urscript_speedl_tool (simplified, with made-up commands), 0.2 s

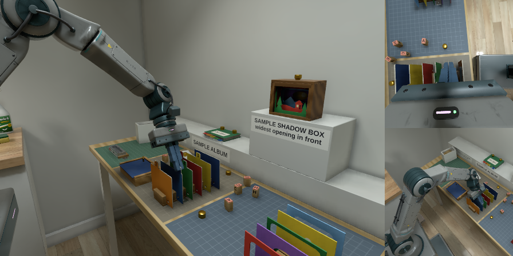R -46 285 619, 29 87 -40, -81 0 -59, 1. Base. Camera 408, 0 26 96, 100 2 0

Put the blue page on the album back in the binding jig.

speedl(in_tool([0.006, 0.000, -0.011, 0.00, 0.00, 0.00]), a=5)
rq_move(254)
set_base([0.000, 0.000, 0.00])
